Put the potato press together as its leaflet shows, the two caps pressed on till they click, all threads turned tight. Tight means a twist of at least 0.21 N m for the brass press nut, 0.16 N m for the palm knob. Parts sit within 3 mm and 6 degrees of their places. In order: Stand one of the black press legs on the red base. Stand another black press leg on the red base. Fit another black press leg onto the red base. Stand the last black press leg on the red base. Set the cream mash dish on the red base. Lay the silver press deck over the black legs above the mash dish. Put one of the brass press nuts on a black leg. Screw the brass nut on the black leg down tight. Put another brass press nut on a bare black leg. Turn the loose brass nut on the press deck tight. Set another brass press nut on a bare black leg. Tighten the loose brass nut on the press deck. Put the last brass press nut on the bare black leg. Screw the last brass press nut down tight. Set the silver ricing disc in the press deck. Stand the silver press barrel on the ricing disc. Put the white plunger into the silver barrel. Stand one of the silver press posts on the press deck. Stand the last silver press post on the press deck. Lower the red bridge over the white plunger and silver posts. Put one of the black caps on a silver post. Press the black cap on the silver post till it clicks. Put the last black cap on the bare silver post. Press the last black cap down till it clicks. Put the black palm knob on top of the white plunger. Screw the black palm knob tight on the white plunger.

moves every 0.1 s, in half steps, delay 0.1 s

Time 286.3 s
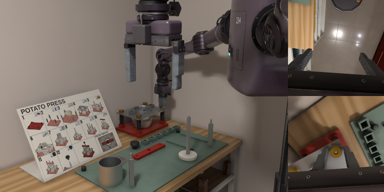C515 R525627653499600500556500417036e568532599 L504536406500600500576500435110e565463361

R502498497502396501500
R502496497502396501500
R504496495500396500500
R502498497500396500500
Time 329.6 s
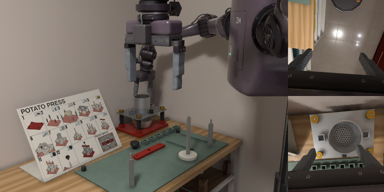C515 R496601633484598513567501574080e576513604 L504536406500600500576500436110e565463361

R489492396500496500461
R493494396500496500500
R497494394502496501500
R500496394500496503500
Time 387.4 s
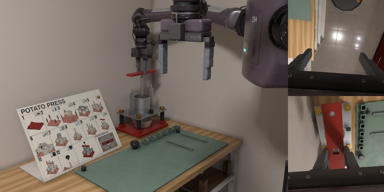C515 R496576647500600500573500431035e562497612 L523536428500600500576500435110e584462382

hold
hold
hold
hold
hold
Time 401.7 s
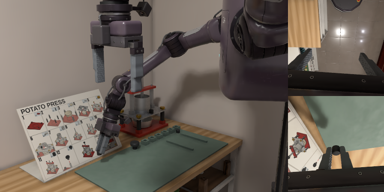C515 R458635538469592474563500422018e542528579 L486536404500600500568500427110e540462352

R587462553501518498500 L501500498
R588462556501518498500
R585462559500518497500
R581462561500518497500
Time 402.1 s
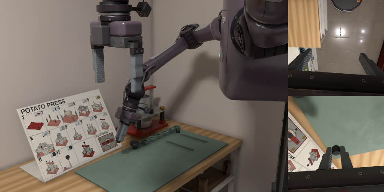C515 R477626550467592480551500414018e562521589 L485536404500600500568500427110e540462352

R580462563501518498500
R577460568501520498500
R570460573500520500500
R564460579500518500500
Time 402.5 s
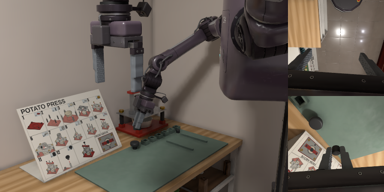C515 R494617565465593485538500408018e583513592 L486536404500600500568500427110e540462352

R559460582500518500500
R550460588500518500500
R542460592502518501500e554488490
R531460597503520500500e540496489
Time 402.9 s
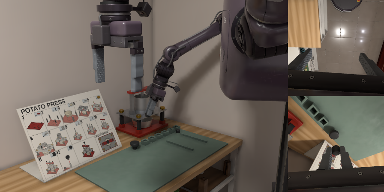C515 R506609585463593490525500403018e599508590 L486536404500600500568500427110e540462352

R522460600500520500500
R515464602500518500500
R507464604502518501500
R501466604502520501500
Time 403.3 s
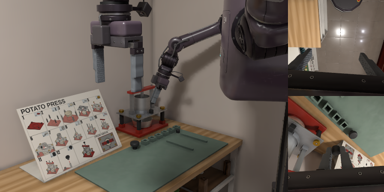C515 R510600610462592497509500400018e602507589 L486536404500600500568500427110e540462352

R498468602500520503500
R495468603500520503500
R494468604500518503500
R494470604502518501500
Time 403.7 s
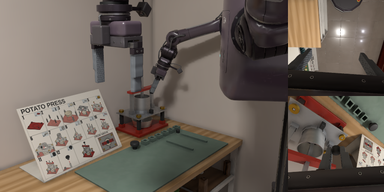C515 R509594631460592501496500400018e596508590 L486536404500600500568500427110e540462352

R498472602502520501500
R504474597502518504500
R509476586502516504500
R515482568502514501500
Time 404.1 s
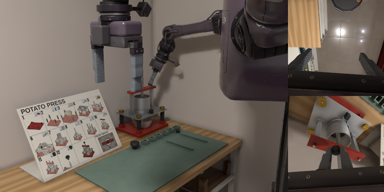C515 R508589653459591507483500402018e584511592 L485536404500600500568500427110e540462352

R516486546502510501500
R511490523
hold
hold
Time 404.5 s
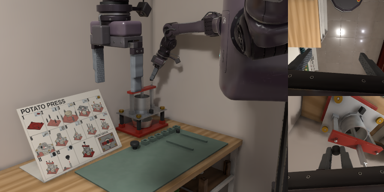C515 R510587662459591510477500403018e579512592 L485536404500600500568500427110e540462352

hold
hold
hold
R501500496
hold
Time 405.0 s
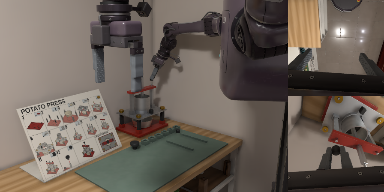C515 R510587662459591510477500403018e579512592 L485536404500600500568500427110e540462352

R502498494
hold
hold
hold
R502500497
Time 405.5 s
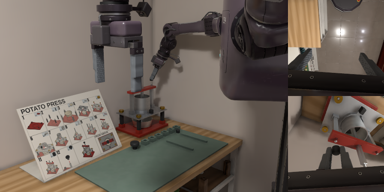C515 R510587661459591510477500403018e579512592 L486536404500600500568500427110e540462352

R502504497
R502508497
R502508497499500502500
R501508496
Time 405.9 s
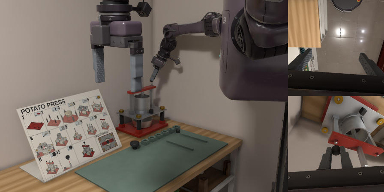C515 R510589662459591509477500403018e579512592 L485536404500600500568500427110e540462352

R501508496
R504508495
R504508495
R502508497
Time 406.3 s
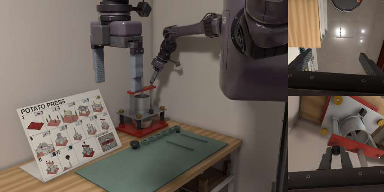C515 R510591661458590509477499403018e579513592 L485536404500600500568500427110e540462352

R502510497
R502510497
R502508497
R502508497
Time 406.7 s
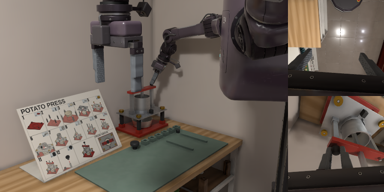C515 R510594661458590509477499403018e578513592 L485536404500600500568500427110e540462352

hold
hold
R502502497
hold
hold
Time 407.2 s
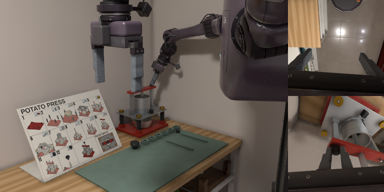C515 R510594661458590510477500403018e578514592 L486536404500600500568500427110e540462352

R502504497
R502508497
R502510497
R502512497
R502516497
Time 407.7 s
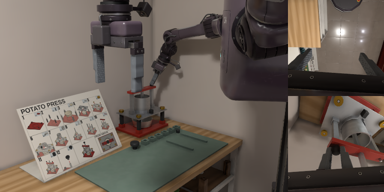C515 R510594661457590510477500403018e578514592 L486536403500600500568500427110e540462352

hold
R504518498
hold
R504520498
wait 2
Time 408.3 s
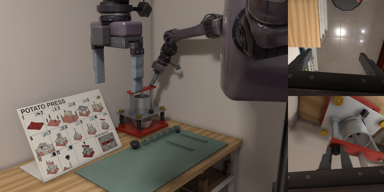C515 R510594661457589510477500403018e578514592 L486536403500600500568500427110e540462352

R504510498
R504502498498500496517
R501502498
hold
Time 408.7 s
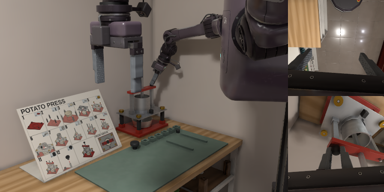C515 R510594661458590510477499403018e578514592 L485536404500600500568500427110e540462352

hold
hold
hold
hold
hold
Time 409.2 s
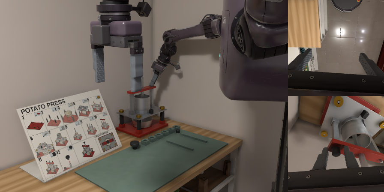C515 R510595661458590509477499403035e578514592 L486536404500600500568500427110e540462352

hold
hold
R505488496
R509478494
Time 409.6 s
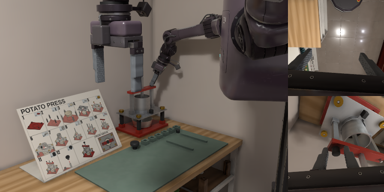C515 R510594661458590509477499403035e579513592 L485536404500600500568500427110e540462352

R508472496
R502474497500500500464
R490482500
R480494503
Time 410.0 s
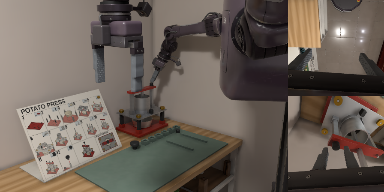C515 R510589662458590509477499403035e578513592 L486536404500600500568500427110e540462352

R483500500
hold
hold
hold
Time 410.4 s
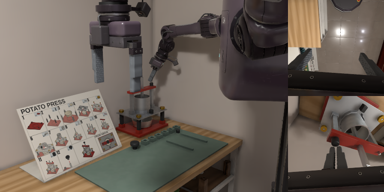C515 R508589662458590509477499403000e575513592 L485536404500600500568500427110e540462352

hold
hold
R502498497
hold
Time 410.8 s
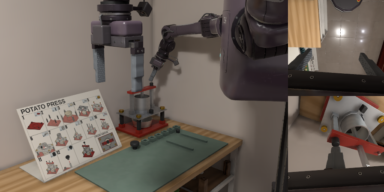C515 R508589662458590509477499403000e575513592 L486536404500600500568500427110e540462352

hold
hold
hold
R504496495
R505496494
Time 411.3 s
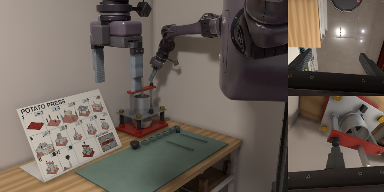C515 R508589662458590509477499403000e575513592 L486536404500600500568500427110e540462352

hold
hold
hold
R500504497
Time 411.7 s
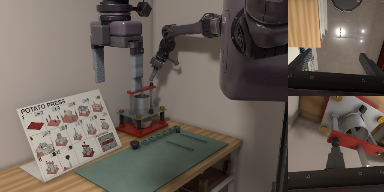C515 R508589662458590509477499403000e576513592 L485536404500600500568500427110e540462352

R498512496
R500514497
R502512497
R504516495
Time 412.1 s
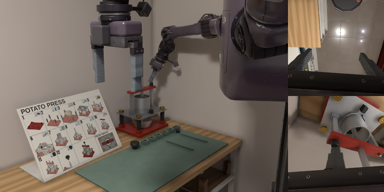C515 R508591662458590509477499403000e575514592 L486536404500600500568500427110e540462352

R502522497
R501526498
R501528498
R503530500
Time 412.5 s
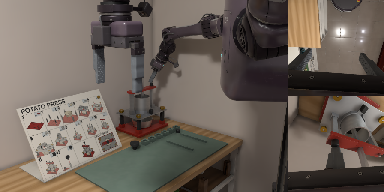C515 R508591662456589510477500403000e575514592 L486536403500600500568500427110e540462352

R503532500
hold
hold
hold
R503522500
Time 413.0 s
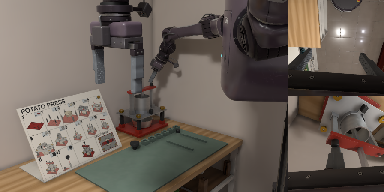C515 R508591662456589511477500403000e575514592 L486537403500600500568500427110e540462352

R503512500
R502504501
R501496498
R502494497
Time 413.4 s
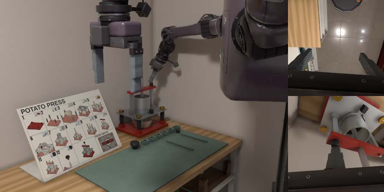C515 R508591662458590509477499403000e575514592 L485536404500600500568500427110e540462352

R505494494
R505494494
hold
hold
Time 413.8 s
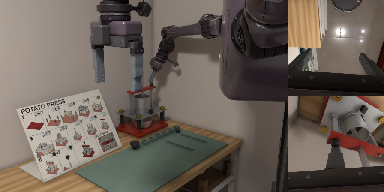C515 R508591662458590509477499403000e575514592 L486536404500600500568500427110e540462352

hold
hold
hold
R500498497
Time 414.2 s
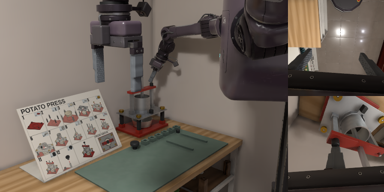C515 R508591662458590509477499403000e575514592 L485536404500600500568500427110e540462352

hold
hold
hold
R510488490501502498500
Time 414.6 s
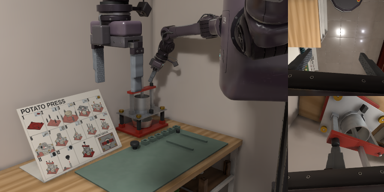C515 R507591662458590509477499403000e574514592 L485536404500600500568500427110e540462352

R517480483500504497510
R531478471498506499500
R540480458497508498521
R554482443496512495500
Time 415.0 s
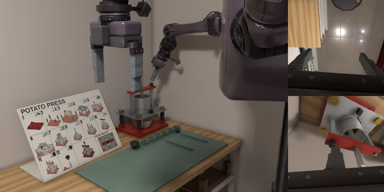C515 R513587657460591510472499404009e587510592 L485536404500600500568500427110e540462352

R561488433496514495526
R568498426496514495500e585476478
R571510423496516495500e582484473
R567532428496516495500
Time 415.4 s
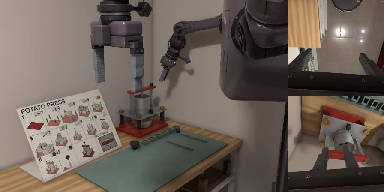C515 R527587642466593513461498408035e607504587 L486536404500600500568500427110e540462352

R561554433495514494500
R554572443495516494500
R546580454496516495500
R537588463497516493500
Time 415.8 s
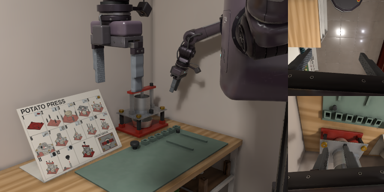C515 R539601630472595514450497413035e615502583 L486536404500600500568500427110e540462352

R531594468499516494500
R523598475499516494500
R520598482498516496500
R514592488498516496500
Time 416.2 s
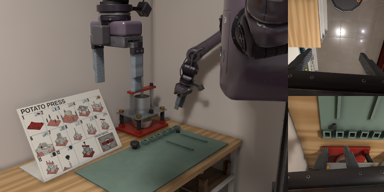C515 R545626624478596515438499421035e608505586 L485536404500600500568500427110e540462352

R510584493499514494500
R505568496501510496500
R504548498501508498500
R504524498
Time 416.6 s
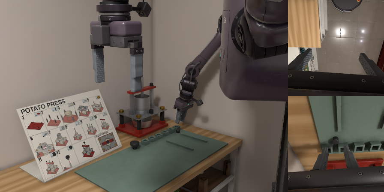C515 R546640624482597517432500426035e597510590 L485536404500600500568500427110e540462352

R504506498500502500500
hold
hold
R500496497
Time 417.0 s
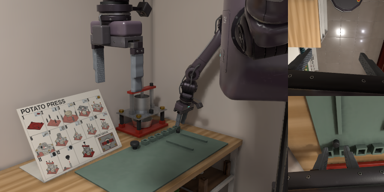C515 R546640624482597517432500427035e596510590 L486536404500600500568500427110e540462352

hold
R500504500
R499516502
R496526502
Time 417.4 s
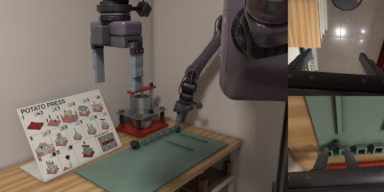C515 R545642624482597517432500427035e594511591 L486536404500600500568500427110e540462352

R495536504
R495536504
R496530502
R500518500
